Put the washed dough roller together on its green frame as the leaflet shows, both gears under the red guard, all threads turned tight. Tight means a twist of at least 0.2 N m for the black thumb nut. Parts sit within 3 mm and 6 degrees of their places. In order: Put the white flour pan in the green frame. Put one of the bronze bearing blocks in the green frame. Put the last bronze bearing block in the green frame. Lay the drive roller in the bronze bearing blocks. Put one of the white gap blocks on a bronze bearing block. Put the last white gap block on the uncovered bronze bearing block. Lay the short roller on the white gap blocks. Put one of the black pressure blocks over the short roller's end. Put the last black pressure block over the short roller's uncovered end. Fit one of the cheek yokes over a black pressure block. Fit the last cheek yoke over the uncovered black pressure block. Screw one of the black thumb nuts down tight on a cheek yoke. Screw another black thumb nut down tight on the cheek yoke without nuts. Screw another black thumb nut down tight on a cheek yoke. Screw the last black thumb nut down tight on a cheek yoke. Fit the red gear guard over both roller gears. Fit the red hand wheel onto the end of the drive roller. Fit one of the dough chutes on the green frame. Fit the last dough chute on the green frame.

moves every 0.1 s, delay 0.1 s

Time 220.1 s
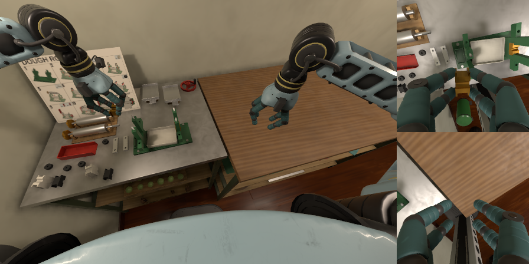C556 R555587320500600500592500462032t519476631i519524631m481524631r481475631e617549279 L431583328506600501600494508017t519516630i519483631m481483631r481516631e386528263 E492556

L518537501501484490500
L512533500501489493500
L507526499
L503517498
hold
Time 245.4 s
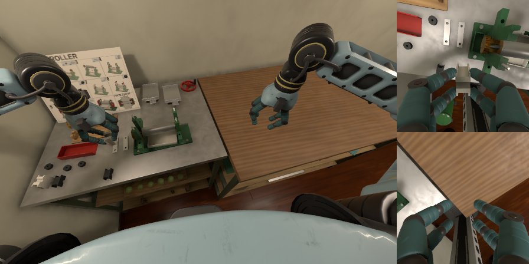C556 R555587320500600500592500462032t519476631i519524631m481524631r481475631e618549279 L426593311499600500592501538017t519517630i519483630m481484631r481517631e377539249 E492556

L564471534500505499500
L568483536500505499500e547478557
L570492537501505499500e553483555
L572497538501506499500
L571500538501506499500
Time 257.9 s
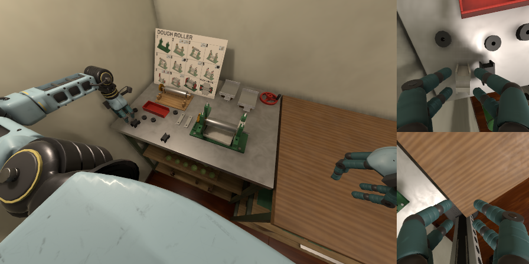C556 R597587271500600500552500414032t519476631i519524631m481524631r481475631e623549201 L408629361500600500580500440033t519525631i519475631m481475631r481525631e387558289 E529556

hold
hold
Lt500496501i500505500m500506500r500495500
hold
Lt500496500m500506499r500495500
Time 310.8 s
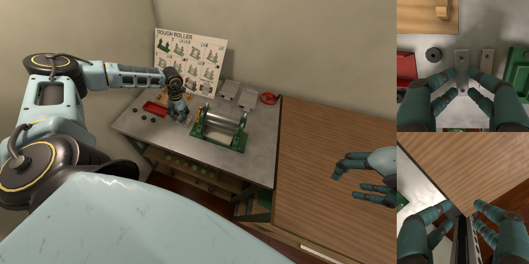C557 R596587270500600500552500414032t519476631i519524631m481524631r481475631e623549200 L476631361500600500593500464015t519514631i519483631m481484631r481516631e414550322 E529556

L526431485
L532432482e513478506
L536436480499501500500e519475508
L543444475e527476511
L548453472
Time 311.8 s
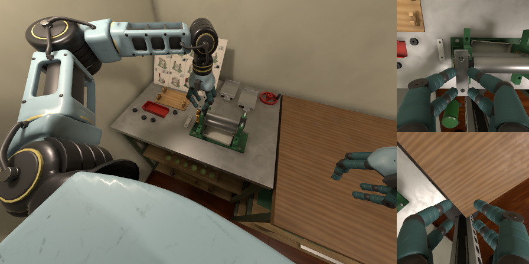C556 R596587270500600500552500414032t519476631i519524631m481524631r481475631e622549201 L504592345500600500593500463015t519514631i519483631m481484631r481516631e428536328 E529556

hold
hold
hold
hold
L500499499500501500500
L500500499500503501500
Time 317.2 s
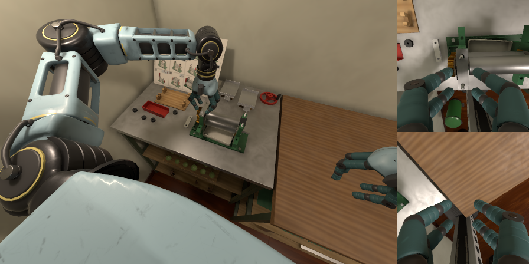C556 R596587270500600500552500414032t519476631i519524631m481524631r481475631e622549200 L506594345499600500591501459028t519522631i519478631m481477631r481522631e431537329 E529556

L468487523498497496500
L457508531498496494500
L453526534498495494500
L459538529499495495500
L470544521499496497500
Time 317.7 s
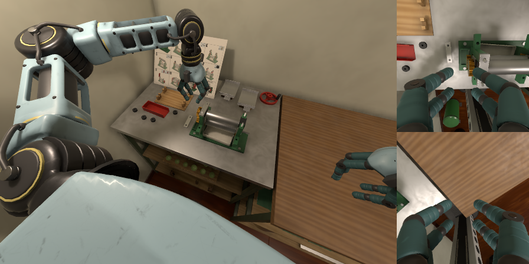C556 R596587270500600500552500414032t519476631i519524631m481524631r481475631e622549200 L496590352504600498592496462028t519522631i519478631m481478631r481522631e421539325 E529556

L482551512500498498500e491515497
L491557505e499514501
L496560501e503515503
L498559500e505516504
L499550499e506513504
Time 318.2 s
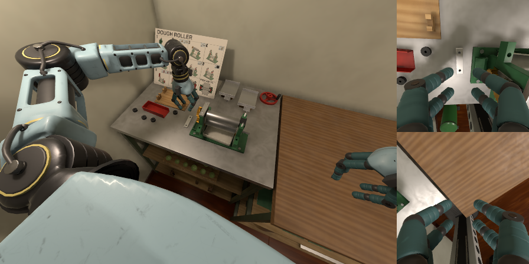C556 R596587270500600500552500414032t519476631i519524631m481524631r481475631e622549200 L487611360508600496594492466028t519522631i519478631m481478631r481522631e416546324 E529556

L500539498
L500524498
hold
hold
hold
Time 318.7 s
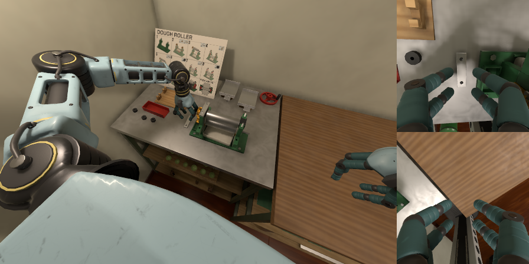C556 R596587270500600500552500414032t519476631i519524631m481524631r481475631e622549200 L487626359508600497594492466028t519522631i519478631m481478631r481522631e418550325 E529556

hold
L500507499
L500514499500499500500
L500520499
L500522499
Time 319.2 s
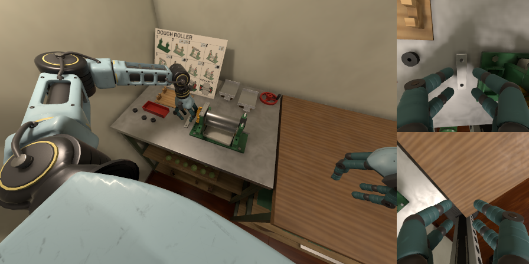C556 R596587270500600500552500414032t519476631i519524631m481524631r481475631e622549200 L487629360508600497594492466028t519522631i519478631m481478631r481522631e418551325 E529556

L500520499
L500518499
L499512499
hold
hold
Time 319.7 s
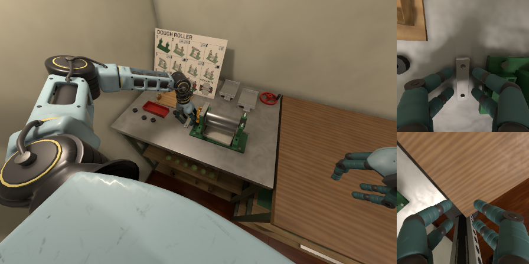C556 R596587270500600500552500414032t519476631i519524631m481524631r481475631e622549200 L487636360508600497594492467028t519522631i519478631m481478631r481522631e420553326 E529556

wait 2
Lt500496500i500505500m500504500r500496500
L500500498
Lt500496500m500504500r500496500
Lt500496500i500505500m500504500r500496500
L500500499t500496500i500504500m500504500r500496500
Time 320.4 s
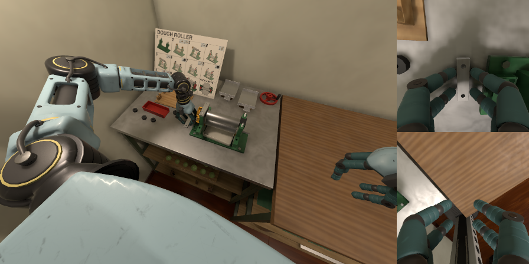C556 R596587270500600500552500414032t519476631i519524631m481524631r481475631e623549201 L487636360508600497594492467021t519519631i519482631m481480631r481519631e420553326 E529556

L500500499500500499500t500496500i500504500m500504500r500496500
Lt500501500i500499500m500501500r500498500
Lt500498499i500505498m500504498r500496498
Lt500494498i500511496m500509497r500491497
Lt500491497i500514495m500513495r500488495
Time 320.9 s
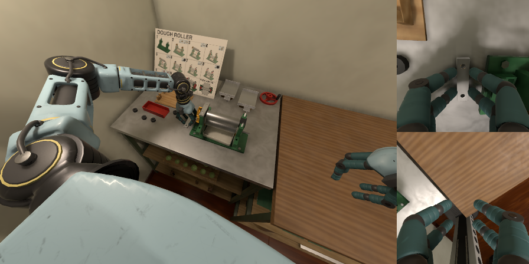C556 R596587270500600500552500414032t519476631i519524631m481524631r481475631e623549200 L487636359508600497594491467016t519517631i519484631m481484631r481516631e420553326 E529556

hold
Lm500511496
hold
Lt500496499i500509497m500508497r500493498
L499502499t500496499i500509497m500508497r500492498
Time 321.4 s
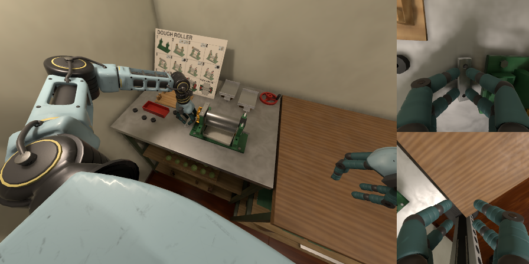C556 R596587271500600500552500414032t519476631i519524631m481524631r481475631e623549201 L487636360509600497594491467008t519512629i519488630m481487629r481512629e420553326 E529556

hold
hold
hold
L500500500500500500500
hold
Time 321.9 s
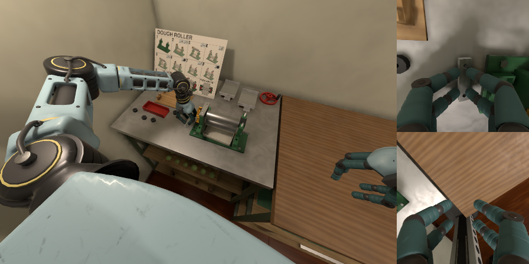C556 R596587271500600500552500414032t519476631i519524631m481524631r481475631e623549201 L487636360509600497594491467008t519512630i519489630m481488629r481512630e420553326 E529556

hold
L500500499
Lt500495498i500507497m500507498r500491496
hold
hold
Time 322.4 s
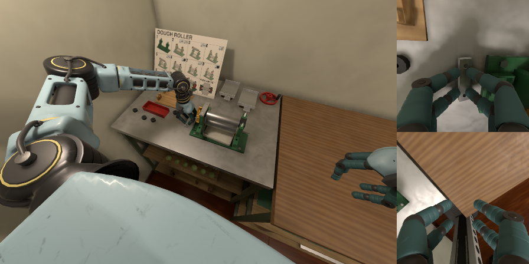C556 R596587270500600500552500414032t519476631i519524631m481524631r481475631e623549200 L487636360509600497594491467007t519513630i519489630m481488629r481512630e420553326 E529556

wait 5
Lt500496499i500506498m500505498r500493497
Lt500499499i500502499m500502499r500497499
Lt500501500i500499500m500499500r500501500
Lt500503500i500497500m500497500r500503500
Lt500505500i500495500m500495500r500505500
Lt500508501i500492501m500492501r500509501
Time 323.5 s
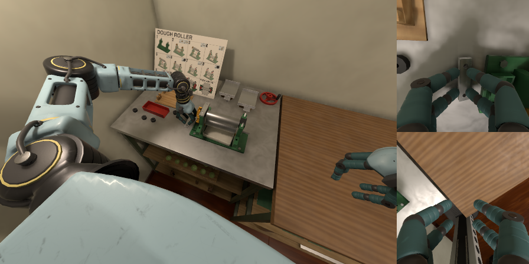C556 R596587270500600500552500414032t519476631i519524631m481524631r481475631e623549200 L487636359509600497594491467010t519513630i519487630m481487630r481512630e420553326 E529556

Lt500509501i500493501r500511501
Lt500505501i500495501r500508501
Li500497501r500503501
hold
Lm500499500
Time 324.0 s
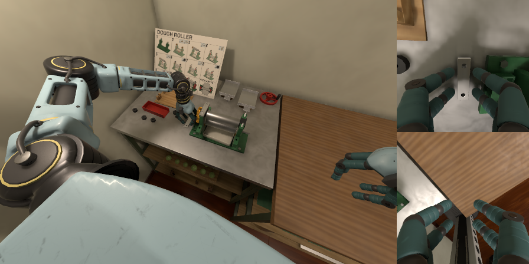C556 R596587270500600500552500414032t519476631i519524631m481524631r481475631e622549200 L487636359509600497594491467028t519523631i519479631m481479631r481523631e420553326 E529556

Li500499500
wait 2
L499490499
L499482499500500501500
L499476499
L500476499
L500482499
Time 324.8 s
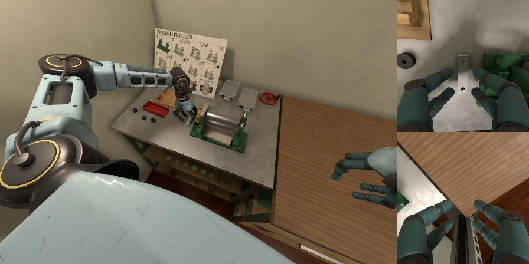C556 R596587270500600500552500414032t519476631i519524631m481524631r481475631e622549200 L487631359508600497594491467028t519523631i519478631m481478631r481522631e419552325 E529556

hold
hold
hold
hold
L500488499
L500475499
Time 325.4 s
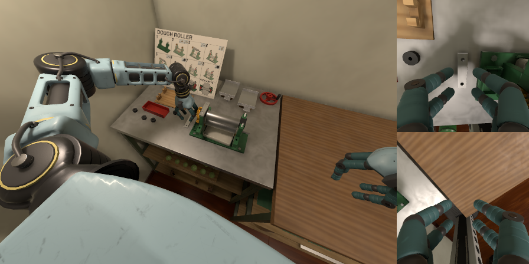C556 R596587270500600500552500414032t519476631i519524631m481524631r481475631e622549200 L487627359508600497594492467028t519523631i519478631m481478631r481522631e418551325 E529556

L500459499
L499450499
L499450499
L499460499
L500486499
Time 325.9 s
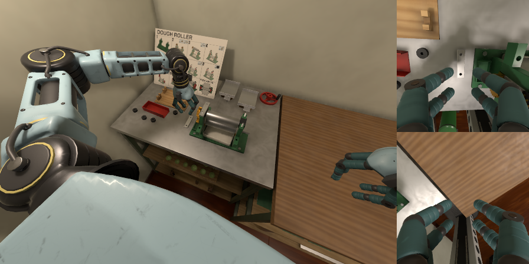C556 R596587270500600500552500414032t519476631i519524631m481524631r481475631e622549200 L487615359508600497594491467028t519523631i519478631m481478631r481522631e416547324 E529556

L500514499
L500536499e505506503
L499546499
L499543499
L499535499
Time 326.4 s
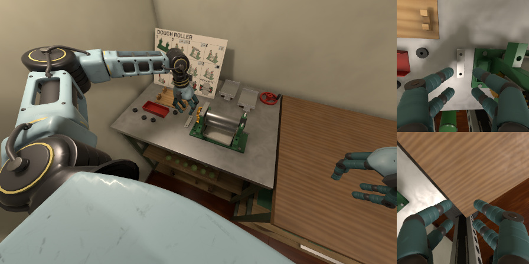C556 R596587270500600500552500414032t519476631i519524631m481524631r481475631e622549200 L487617359508600497594492467028t519523631i519478631m481478631r481522631e417548324 E529556

L499522499
hold
hold
hold
hold
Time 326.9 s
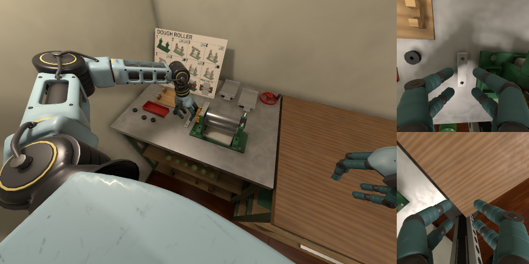C556 R596587270500600500552500414032t519476631i519524631m481524631r481475631e622549200 L487626359508600497594492467028t519523631i519478631m481478631r481522631e418550325 E529556

L501507498500501499500
L501515498
L501521498500502500500
L501522499
L501521499
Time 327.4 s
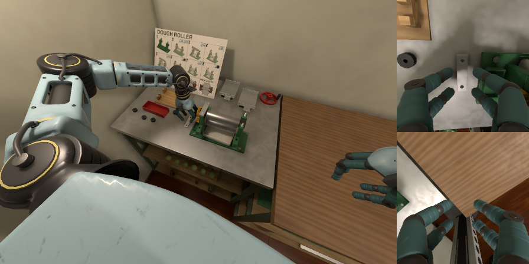C556 R596587270500600500552500414032t519476631i519524631m481524631r481475631e623549200 L487630359508600497594491466028t519523631i519478631m481478631r481522631e419551325 E529556

L500518499
L500511499
hold
hold
L500501499
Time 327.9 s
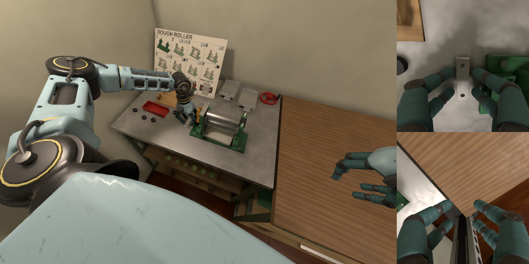C556 R596587270500600500552500414032t519476631i519524631m481524631r481475631e623549200 L487636359508600497593492465028t519523631i519478631m481478631r481522631e420553326 E529556

hold
L500501499500500499500
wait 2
Lt500496500i500504500m500504500r500495499
Lr500495499
L500500499t500496500i500504500r500495500
Lt500496500i500504500m500504500r500496500
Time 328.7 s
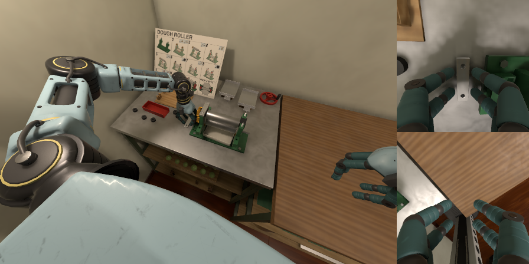C556 R596587271500600500552500414032t519476631i519524631m481524631r481475631e623549201 L487636359508600497593491465025t519521631i519479631m481480631r481521631e420554326 E529556

Lt500496500i500504500r500496500
Lt500496500i500504500m500504500r500496500
Lt499500500i500501500m500500501r500499500
Lt500497498i500505498m500505498r500495498
Lt500494497i500510496m500510496r500490496
Lt500492497i500513495m500513495r500487495
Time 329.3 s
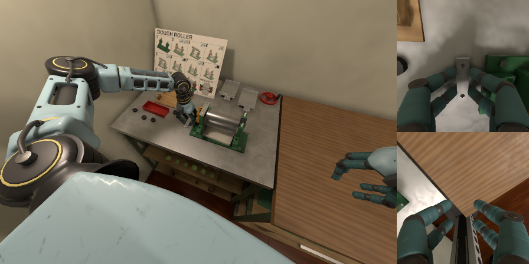C556 R596587270500600500552500414032t519476631i519524631m481524631r481475631e623549200 L487636359508600497593491465016t518516630i519484631m481483631r481516631e420553326 E529556

Li500512496
Li500511496m500511496
Lt500496499i500509497m500509497r500490496
Lt500497499
Li500507497m500508497
L500501499
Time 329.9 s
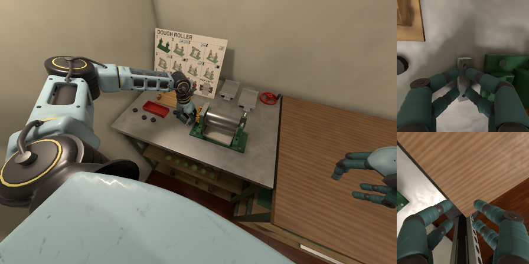C556 R596587271500600500552500414032t519476631i519524631m481524631r481475631e623549201 L487636359509600497593491465008t518512629i519488629m481487629r481511629e420553326 E529556

hold
hold
L500500499
hold
hold
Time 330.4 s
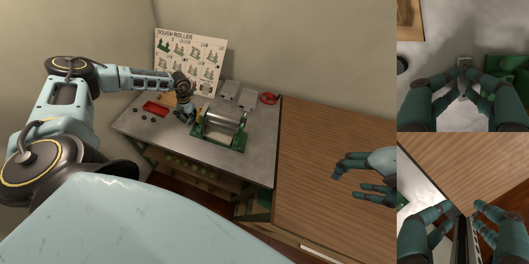C556 R596587271500600500552500414032t519476631i519524631m481524631r481475631e623549201 L487636359509600497593491465008t518512629i519488629m481487629r481511629e420553326 E529556

hold
hold
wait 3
Lt500496499i500506498m500506498
Lt500498499i500503499m500503499r500496499
Lt500501500i500499500m500499500r500501500
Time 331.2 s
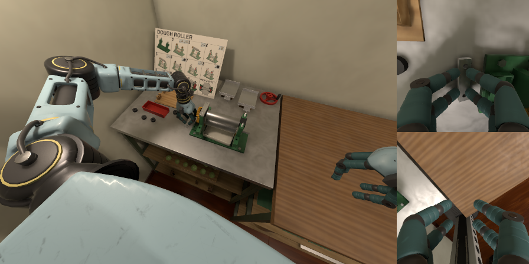C556 R596587270500600500552500414032t519476631i519524631m481524631r481475631e623549200 L487636359509600497593491465008t518512629i519488629m481488629r481512629e420553326 E529556

Lt500503500i500498500m500498500r500503500
Lt500505500i500496500m500496500r500505500
Lt500505500i500496500m500496500r500505500
hold
L499499499r500503500
